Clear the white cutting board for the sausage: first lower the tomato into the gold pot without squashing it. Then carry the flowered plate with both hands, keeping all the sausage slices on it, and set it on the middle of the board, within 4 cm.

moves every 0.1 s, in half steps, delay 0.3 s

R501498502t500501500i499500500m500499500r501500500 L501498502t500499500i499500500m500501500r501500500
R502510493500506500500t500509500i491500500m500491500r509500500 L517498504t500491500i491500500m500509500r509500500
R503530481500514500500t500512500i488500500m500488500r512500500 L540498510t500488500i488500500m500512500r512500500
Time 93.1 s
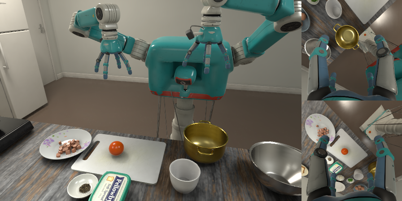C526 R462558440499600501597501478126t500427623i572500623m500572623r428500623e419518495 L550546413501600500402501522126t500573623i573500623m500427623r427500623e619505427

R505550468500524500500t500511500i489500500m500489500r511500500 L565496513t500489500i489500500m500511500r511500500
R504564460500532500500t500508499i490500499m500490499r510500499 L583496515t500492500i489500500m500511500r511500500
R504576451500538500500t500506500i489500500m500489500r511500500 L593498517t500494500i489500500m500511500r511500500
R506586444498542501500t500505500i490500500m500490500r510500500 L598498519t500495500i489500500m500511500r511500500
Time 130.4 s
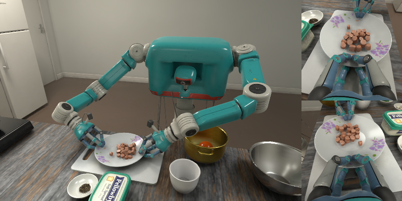C526 R448631414576559473437557447007t500491622i510500623m500512623r488500623e426604498 L494632402423563505460445573006t500510623i512500623m500490624r489500624e603578417

R501494502m500513500r487500500 L501494502t500509501i508500500m500485498r487500499
R489494504t500495501i505500501m500506501r495500501 L511494500m500494500r494500500
R478492509m500501501r500500501 L523492498i501500500m500500501r499500500
R477476511m500498500 L530476499m500502501r502500501
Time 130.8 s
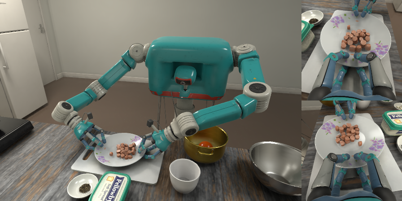C526 R448631414576560473437557447026t500481622i520500623m500521622r479500622e426604498 L494632402423563505460445573028t500520623i521500623m500479623r480500623e603577417

R480456514m500498500r502500500 L530456501
R488434518 L528436506
R496424523 L526422511
R501422525 L525420514
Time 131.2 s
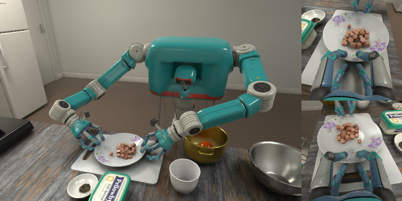C526 R444627415576559473437557447033t500478623i523500623m500524623r476500623e423601499 L499628401423563505460445573032t500522623i523500623m500476623r476500623e609573415

R505428524 L522428513500502500500
R504438522 L520438512
R505448517 L517448510
R503466512 L510466509
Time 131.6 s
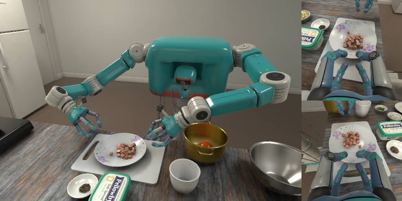C526 R443612420575560473436556447032t500478623i523500623m500523623r477500623e419597503 L504613403423564505460445573032t500522623i523500623m500477623r477500623e616562412

R502484506499498498500
hold
hold
hold
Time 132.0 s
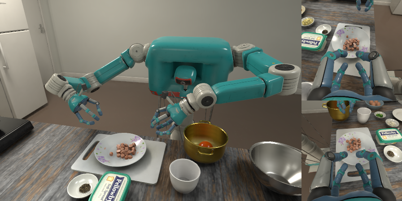C526 R444603423576560473437556447032t500478623i523500623m500523623r477500623e417594504 L507604405423564506460445573032t500522623i523500623m500477623r477500623e619557412

hold
hold
hold
hold
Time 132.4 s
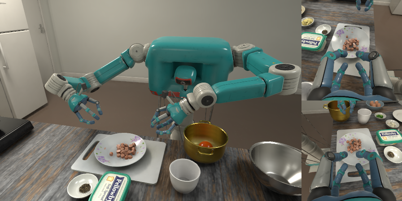C526 R444603423576559473437557447032t500478623i523500623m500523623r477500623e417594504 L507604405423564506460445573032t500522623i523500623m500477623r477500623e619557412

hold
hold
hold
hold
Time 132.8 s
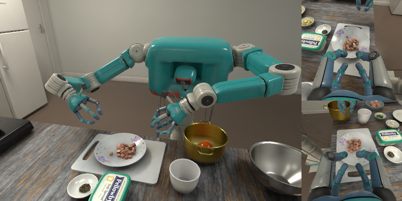C526 R444603423576559473437557447032t500478623i523500623m500523623r477500623e417594504 L507604405423564506460445573032t500522623i523500623m500477623r477500623e619557412

hold
hold
hold
hold
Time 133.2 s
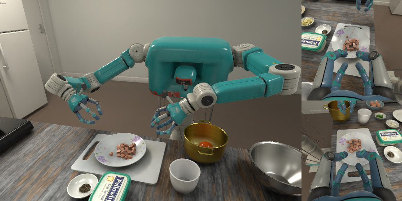C526 R444603423576559473437557447032t500478623i523500623m500523623r477500623e417594504 L507604405423564506460445573032t500522623i523500623m500477623r477500623e619557412

done
